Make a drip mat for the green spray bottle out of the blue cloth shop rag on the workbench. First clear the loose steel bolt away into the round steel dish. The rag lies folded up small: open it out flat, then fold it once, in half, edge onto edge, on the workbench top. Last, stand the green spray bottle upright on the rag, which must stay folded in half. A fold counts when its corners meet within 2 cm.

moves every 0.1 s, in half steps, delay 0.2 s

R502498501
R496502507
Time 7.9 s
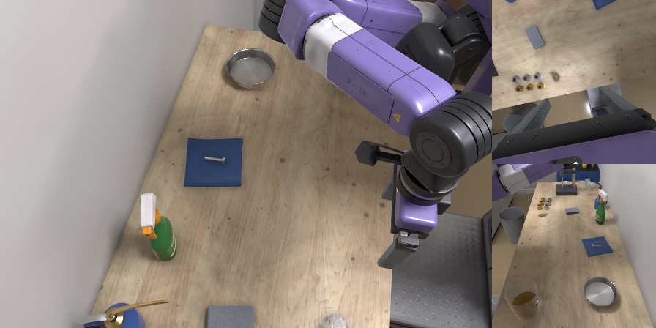C559 R555663313500600500522500598110e518611388

R487508516500500500494
R474516529
R461524543500500500488
R448534557500502500500
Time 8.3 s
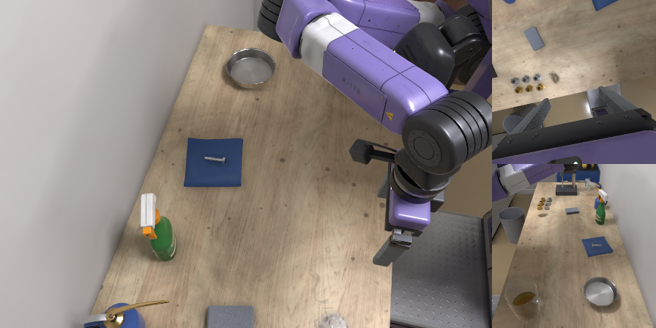C559 R553665315500600500522500598110e517612389

R440542565500502500494
R437544568
R435544570500502502494e511516592
R435544570e519500592
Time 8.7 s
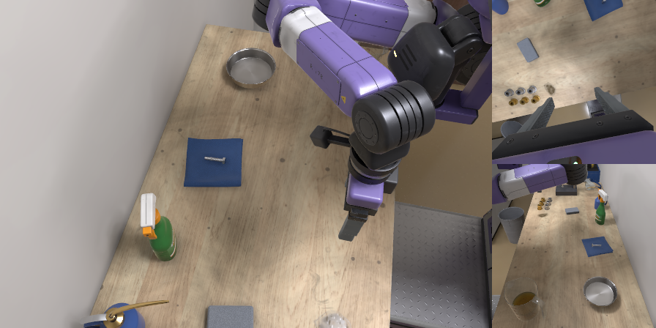C559 R541673327501600500523500597092e515620405

R435542570500502500494e520516588
R435544570e520534579
R435544568500500502494
R435544568500500502500
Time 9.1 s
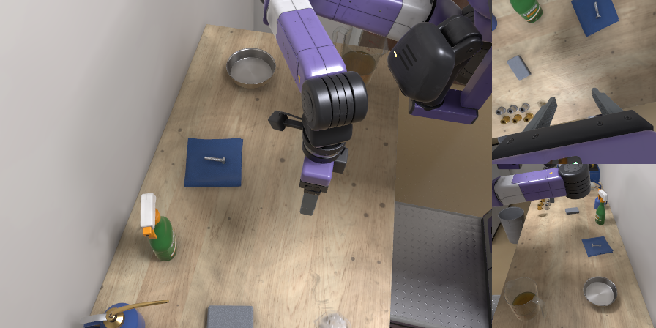C559 R527684343501600500524500597080e518624425

R435544568500502500494
R435544568
R435544568500502502494e528528553
R435544568
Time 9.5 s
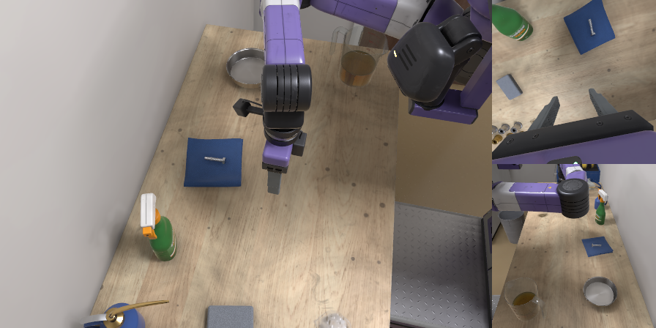C559 R512694358501600499525500597068e524633440

R435544570502502501494
R435544568
R435544568500502502494e522524529
R435544568e519518524
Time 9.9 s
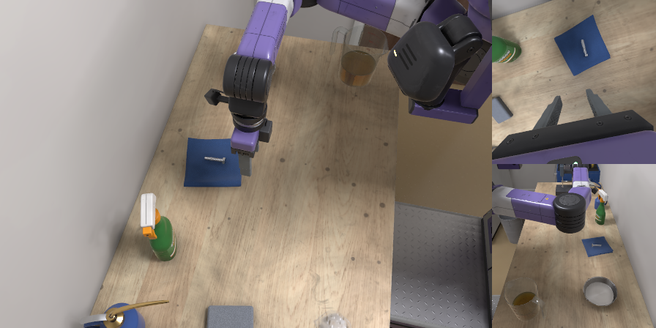C559 R497705373501600500526500597056e529640451

R435544568500500502493e515522517
R441546560e511524512
R451546552500502502492e508524506
R464550538e505524503
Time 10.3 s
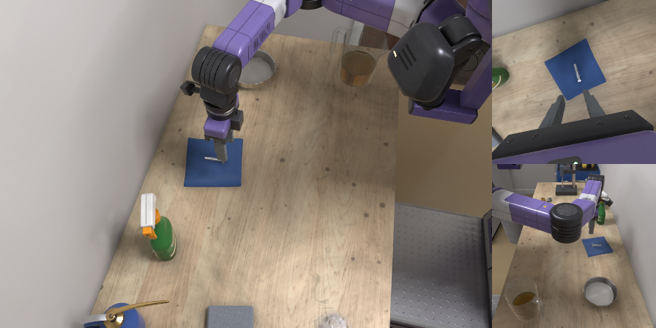C559 R482715388501600500526500596043e533646456

R479554522500500502495
R490552511
R499542502
R502526500
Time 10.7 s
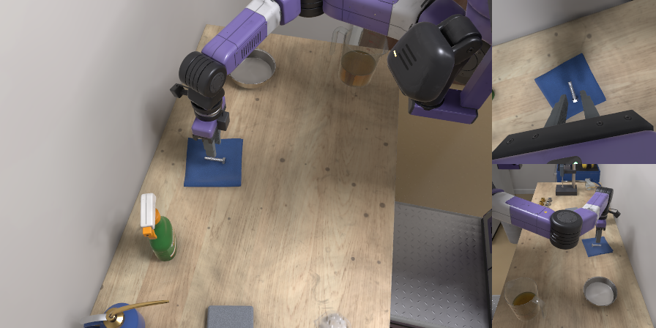C559 R475727395500600500527500596030e535652456

R502508500
hold
hold
hold
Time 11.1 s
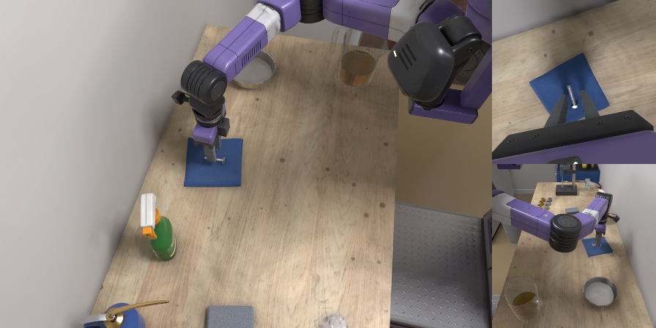C559 R475732396500600500527500596030e535656456

hold
hold
R501494498
hold
R502496500
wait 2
R502498500500500500496
R501502498500496500500
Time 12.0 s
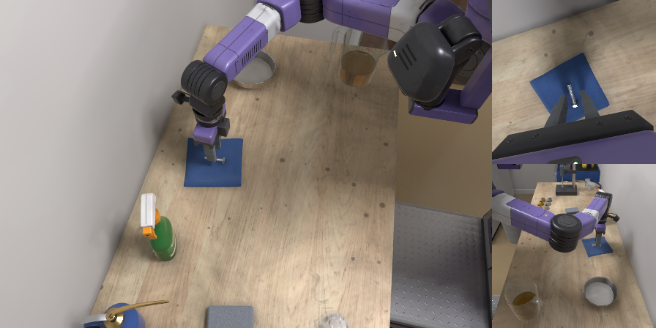C559 R475732395500600500527500596030e535655456

R501506496500490500500
R501508496500492500500
R501508496
R501508498
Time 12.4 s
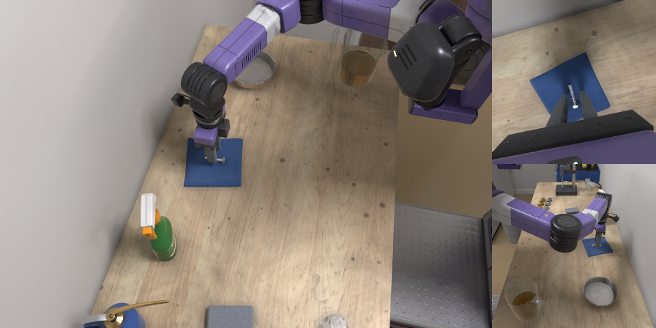C559 R475733395500600500523500597026e535656456

R502508500
R502508500
R502508500
R502508500
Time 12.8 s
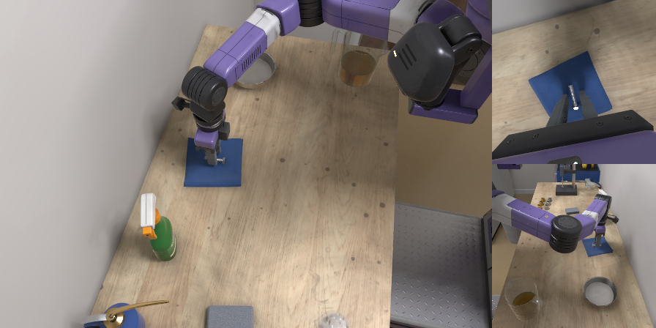C559 R475736394500600500522500597026e535657455

R500508500
R500508500
R502510500e497500497
R502510500
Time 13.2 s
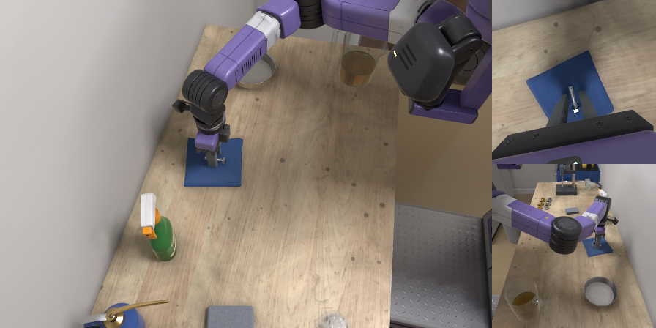C559 R475738394500600500522500597026e535659455

R502508500
R502496500
hold
hold
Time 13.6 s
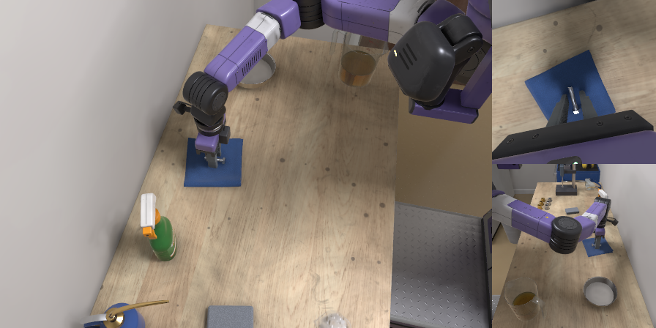C559 R475739394500600500522500597026e535659455

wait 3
R502496500500500500494
R502494500500500500490
R500494500500500500490
R500496500500500500493
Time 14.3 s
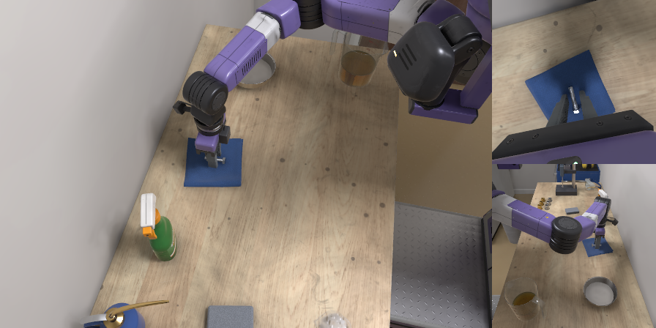C559 R476739394500600500522500597026e535659455

hold
hold
hold
R502498500500500500495
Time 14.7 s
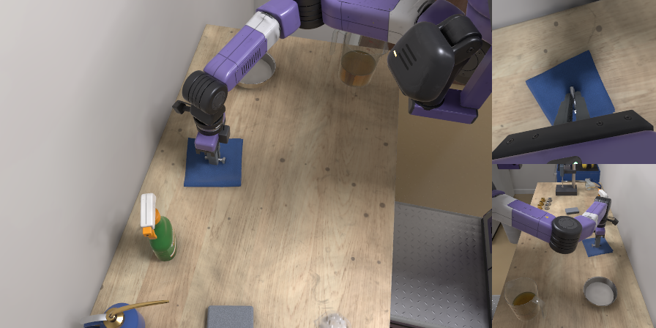C559 R475738394500600500522500597009e535659455

R502498500500500500495
hold
hold
R502494501
R502486501
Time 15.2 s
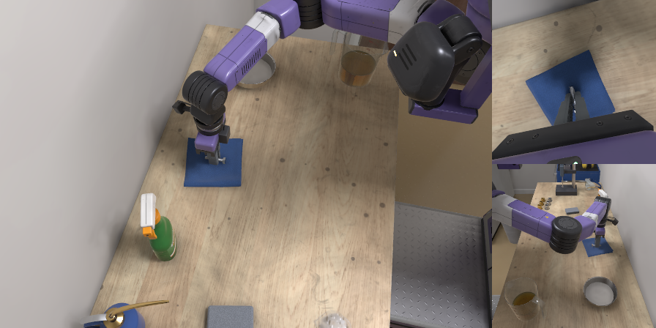C559 R475738394500600500522500597009e535659455

R500476500
R500464500
R502460500
R502472500
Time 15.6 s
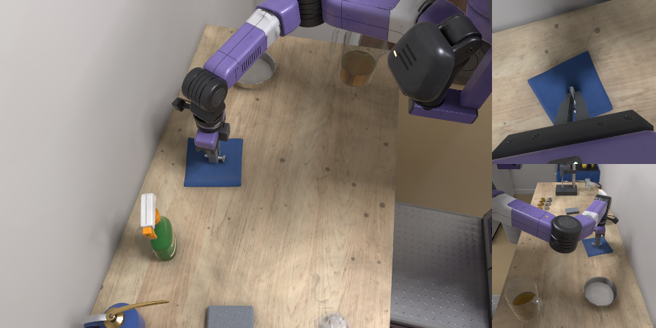C559 R475735394500600500522500597009e535658455

hold
hold
hold
R508480523
R514462548
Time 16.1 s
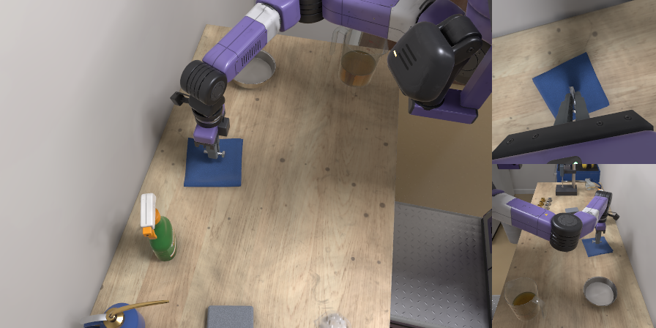C559 R476731394500600500522500597009e534655455

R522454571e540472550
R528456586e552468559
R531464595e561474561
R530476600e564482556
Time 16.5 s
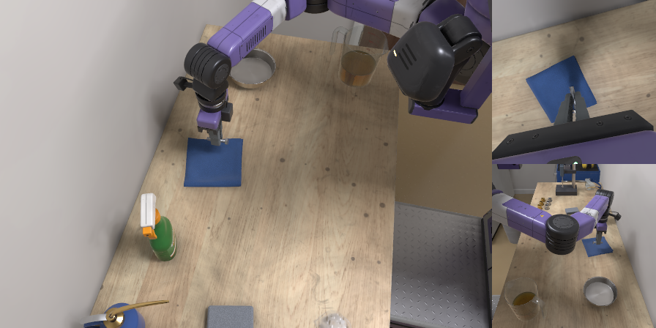C559 R478725404500600500522500597009e540652462

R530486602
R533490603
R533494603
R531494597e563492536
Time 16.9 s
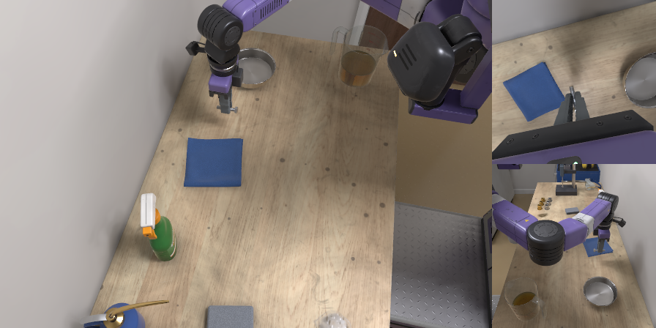C559 R485719425500600500522500597000e554648475

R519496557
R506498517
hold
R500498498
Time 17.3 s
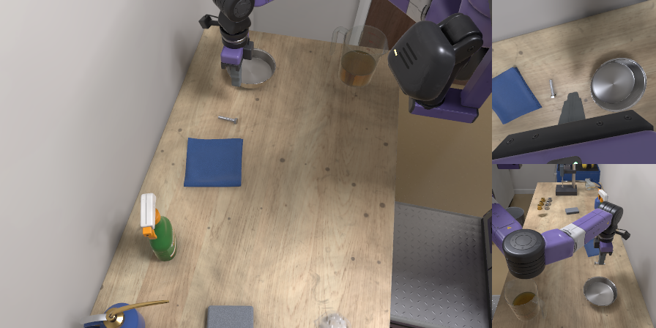C559 R490719444500600499522501597000e567647482

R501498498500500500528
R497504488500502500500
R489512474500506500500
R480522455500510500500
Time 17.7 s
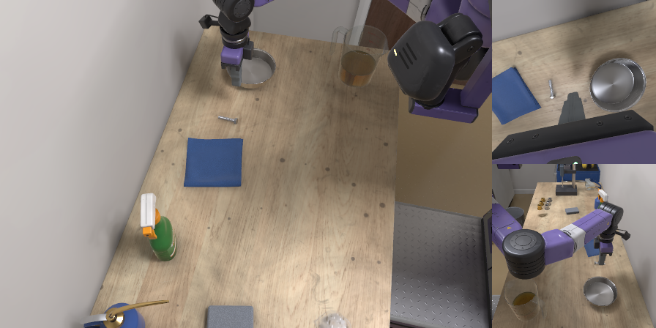C559 R490719445500600500522500597000e567647482

R475532444500512500500
R476538446500512500500
R480538455502510500500e464522474
R488538470e477518481
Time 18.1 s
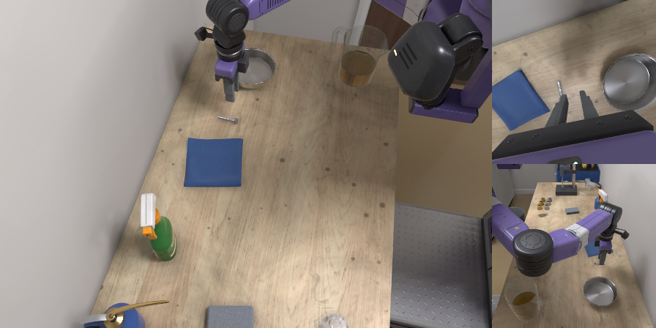C559 R486724436500600500529500596028e560651478

R496532483e492514492
R500520492499500502500
hold
hold
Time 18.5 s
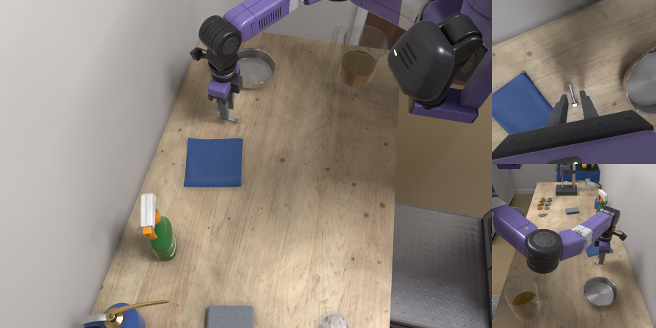C559 R483733429501600500533499594028e555655474

hold
R502510500500500500496
R502524500
R501524498
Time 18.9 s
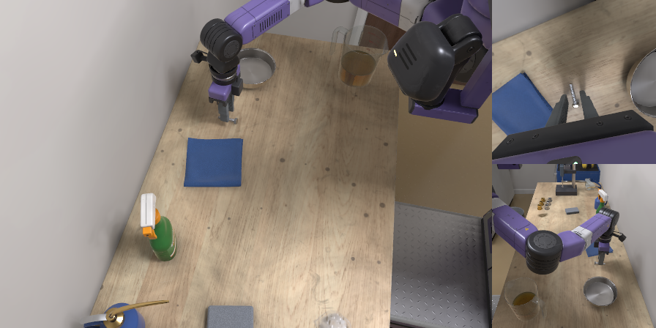C559 R483734429500600500533500594028e555656474

R502516500
R502508500
hold
hold
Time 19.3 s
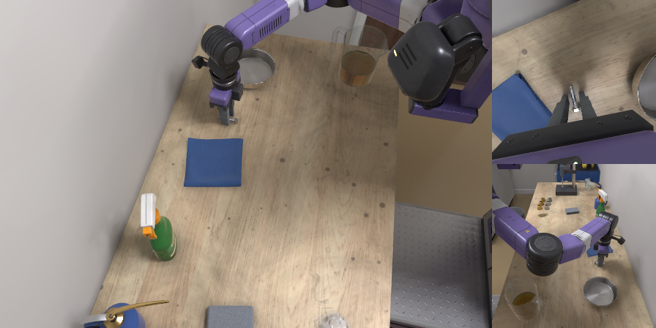C559 R483739429500600500533500594024e555659474

R502496500500500500494
hold
hold
R500498500
R500498500500500500491
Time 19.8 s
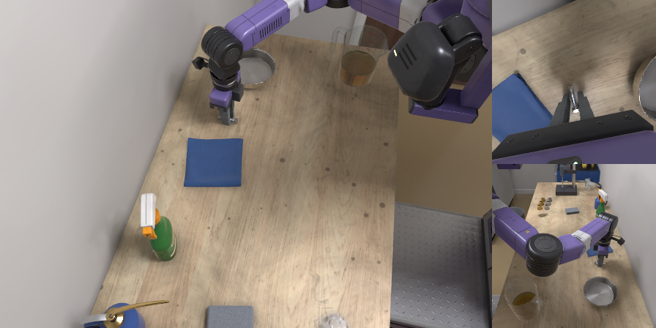C559 R484739429500600500533500594018e555659474

hold
R502498500500500500495
R502498500500500500495
hold
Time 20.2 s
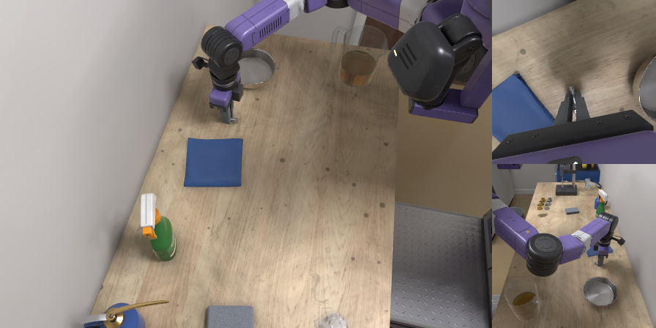C559 R483739429500600500533500594009e555659474

hold
R501496498
R501484498
R500470500
R500460502
R502456500e499474504
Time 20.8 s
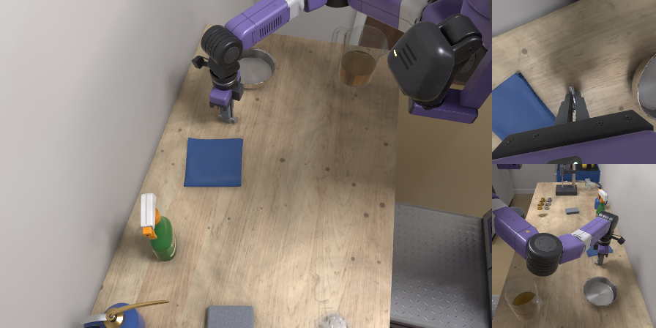C559 R484737429500600500533500594009e555659474

R501468498e499480502
Re498490500
hold
hold
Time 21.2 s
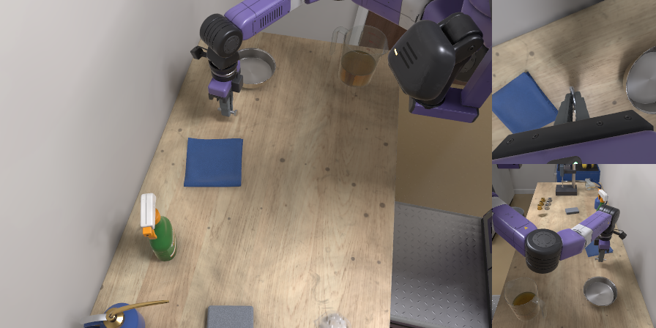C559 R484731429500600500533500594009e555654475

R510478522
R519460549
R527452572
R532454585e561470538
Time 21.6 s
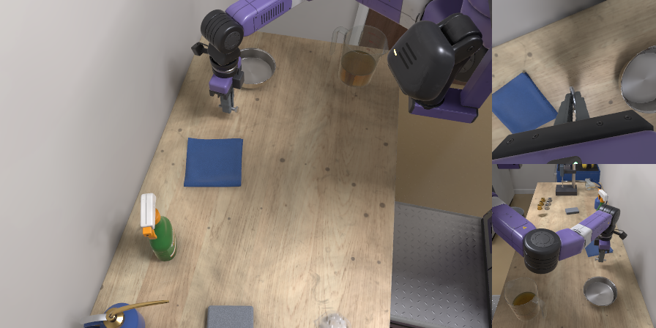C559 R485728432500600500533500594009e556653476

R538462593e563470536
R538474600
R538490600
R536504594
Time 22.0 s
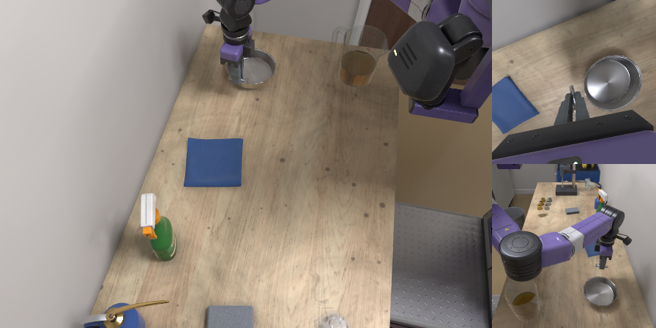C559 R492720451500600500533500594009e569647483

R527530574e540510512
R519550549
R511556528
R505552513
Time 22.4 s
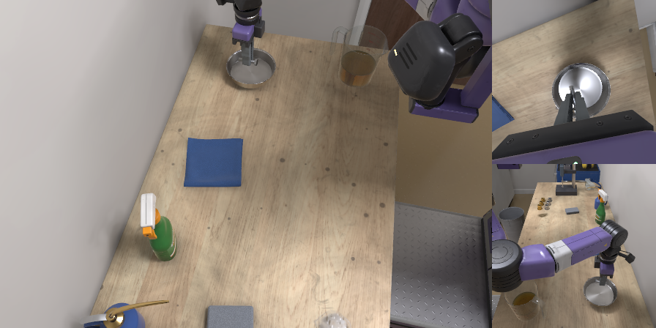C559 R498724470500600499533500594009e581648488

R503538503
R501526498502500501520
R501512498
R501502498500500500500
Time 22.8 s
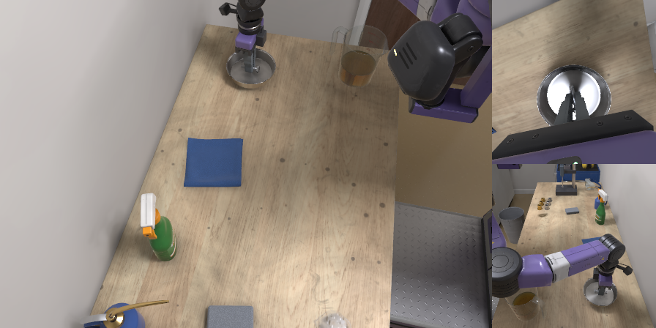C559 R500734473500600500533500594009e583655488

hold
hold
hold
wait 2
R500478500
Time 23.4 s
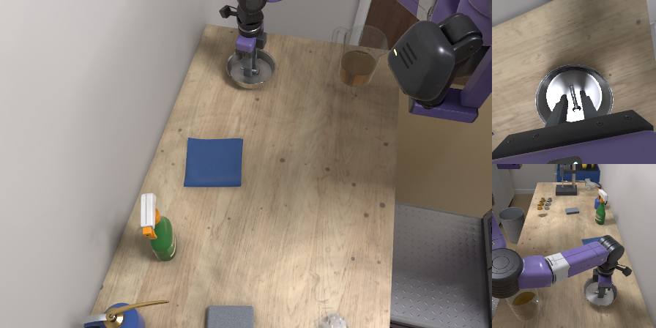C559 R500735472500600500533500594029e583656487

R500456498e499472504
R499434494e501462506
R497424486e495458503
R491436457500506500500e479466497
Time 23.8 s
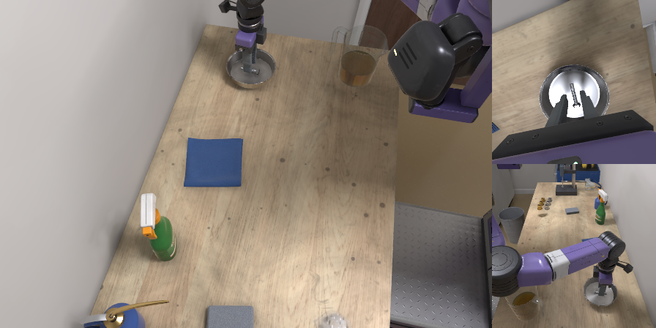C559 R500729472500600500533500594029e583653488

R485458423500512500500e467480492
R481482408500514500500e457496486
R478498405500514500500e448504480
R477506401500514500500e447508478
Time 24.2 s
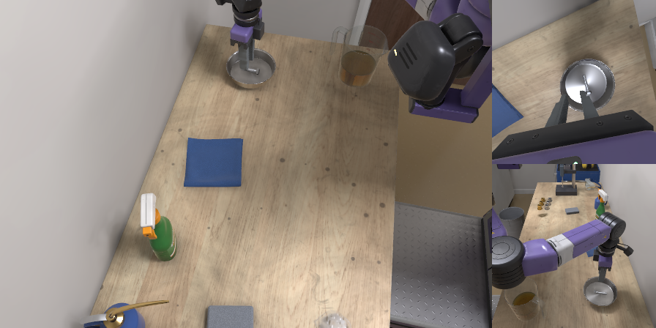C559 R497718461500600500539500592029e579646487

R479508400500514500500e442510474
R479506402498514500500e441510470
R479504400498514500500e440512466
R479504400500514500500e436512461
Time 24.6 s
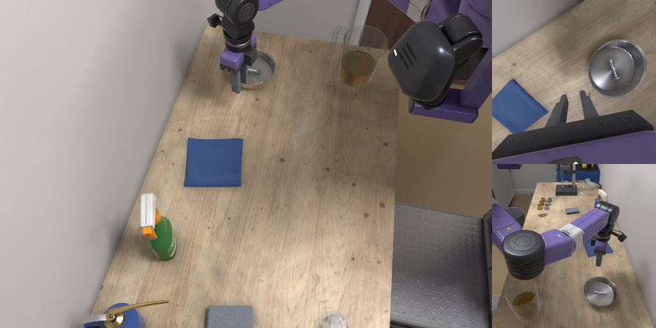C559 R492719439500600501549499587029e567647483

R479506402500514500500e438510458
R480508404498514500500e439512454
R480510406498514500500e443512453
R482522422500512500500
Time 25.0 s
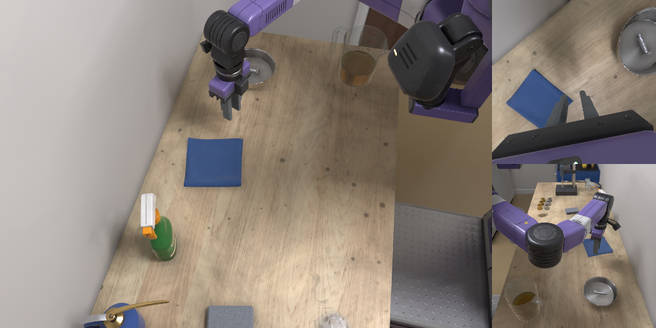C559 R487721418500600500558500582029e553650474

R488534443500508500500
R495538470
R500532492
R502518500
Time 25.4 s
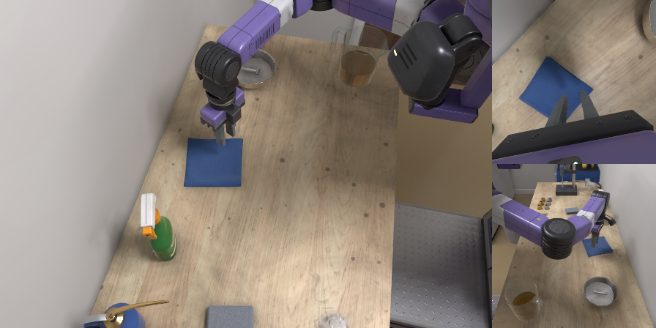C559 R483727402501600500564499577029e542654464

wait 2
R502496500
R502500500
R502512501
R504526501
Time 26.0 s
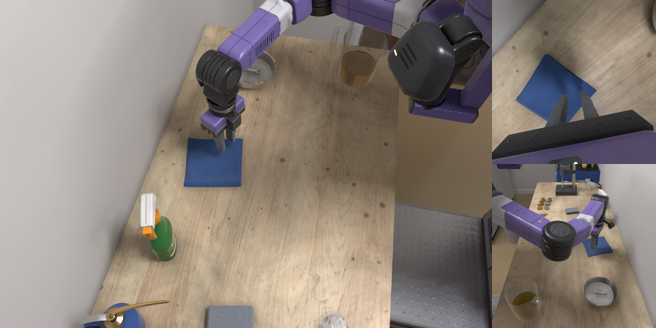C559 R483731402500600500564500577029e542657463

R504528501e504512501
R504522501e502504501
R502514501e502508500
R504512501e504510501
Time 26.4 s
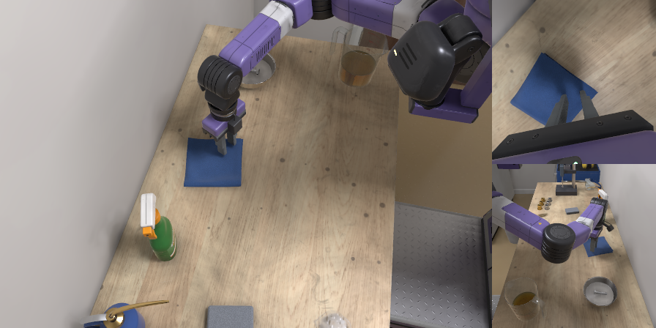C559 R484736402500600500564500577029e543659463

R516506504500502500500e513506511
R532500511500506502500e524502523
R552500518500508500500e537504532
R566500524500510500500e547506538
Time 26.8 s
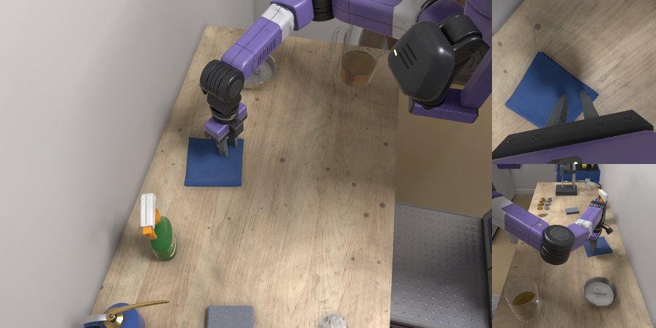C559 R485739403500600500564500577028e544661464

R573500527500512500500e556506543
R577500528500512500500e557506539
R579500527500512498500e561506538
R579500527500512498500e563506536
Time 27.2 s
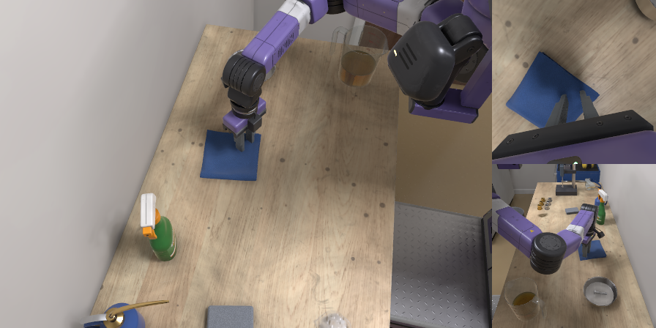C559 R498739408499600500570500572028e553661472

R577500526500512498500e565504535
R577500526500512498500
R572500525500510500500
R564500523500510500500
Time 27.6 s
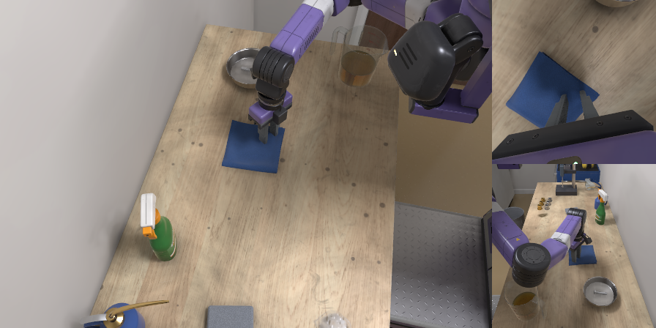C559 R514739414500600500576500565028e567662480

R550500516500508498500
R534496510500506498500
R520480505
R514464507500500500497e510476508
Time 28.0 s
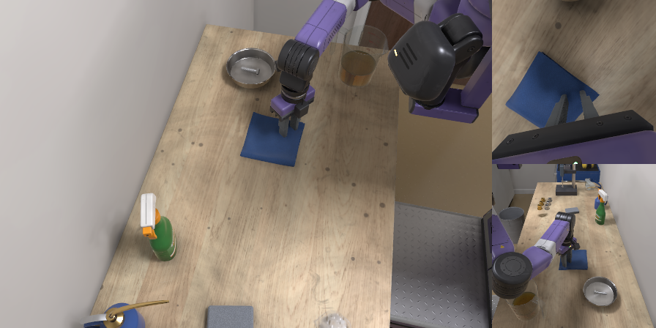C559 R527739418499600500580501560028e580663485

R529464515e528470513
R545472524
R545482524
R536490520
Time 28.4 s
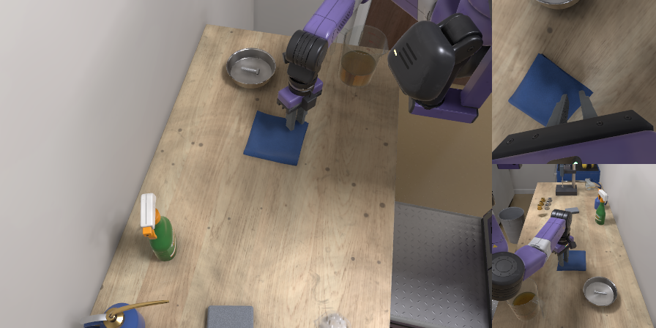C559 R532733421499600500581500559025e585659487

R521496509
R507498502
R500498500
hold
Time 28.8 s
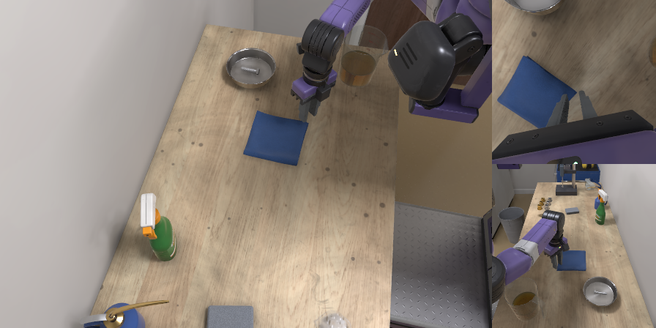C559 R540731425499600500581501559025e595657490

hold
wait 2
R500498498
hold
hold
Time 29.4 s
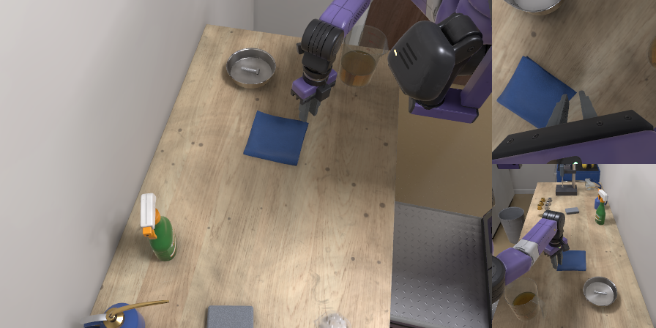C559 R540731425500600500581500559025e595657490

hold
R499512496500508500496
R498526492500514500495
R498528490500514500500
R498522492502512500500
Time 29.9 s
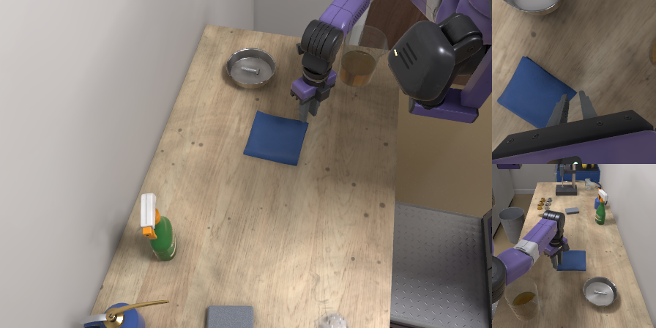C559 R539732425500600500582500557025e594658489

R499518494502508500500
R500514498
R502508500
R500502500498500500492
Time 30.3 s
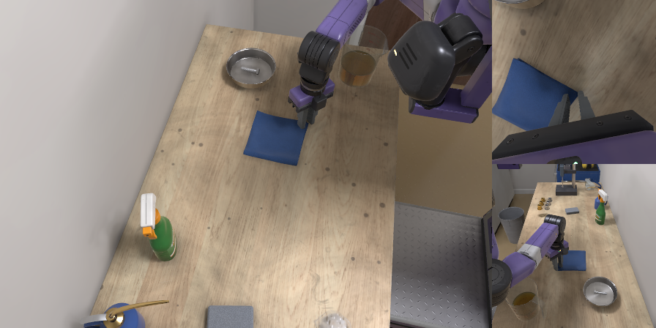C559 R539738423500600501587500549020e593663488

R498502499
R495500495500500500480
R492500494
R490502494
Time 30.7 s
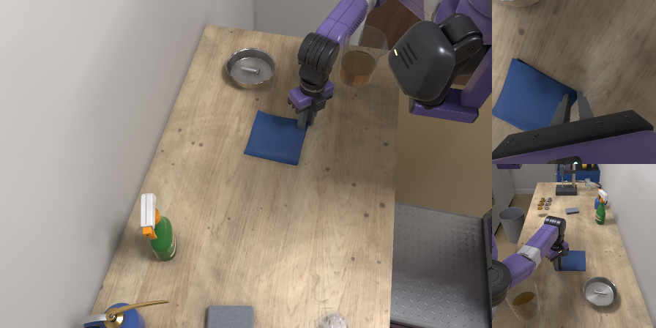C559 R538739423500600499587500549013e593664488

hold
R497498497
R499486494e490488501
R498474492
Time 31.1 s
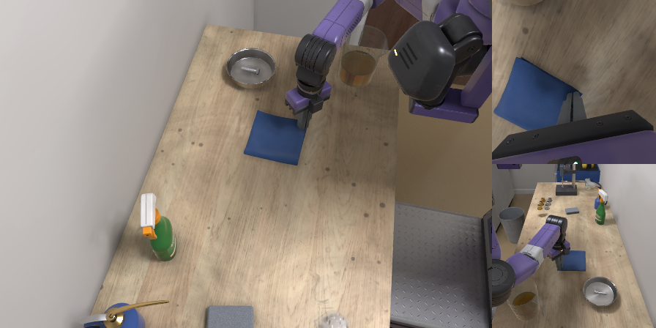C559 R537739422500600500587500549002e591664487

R501478496
R501490498
hold
R500498500
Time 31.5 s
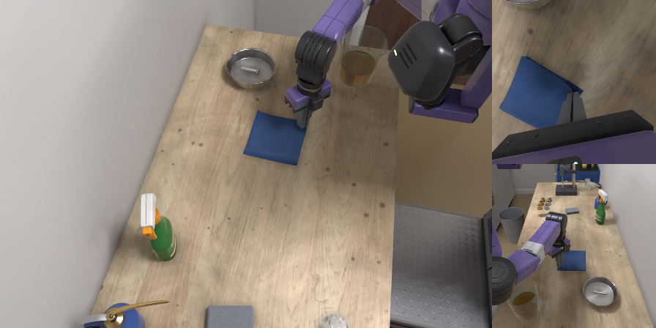C559 R536735421500600500587500549002e589662488

R500494500
R498470492
R496444483
R491428465502494500500
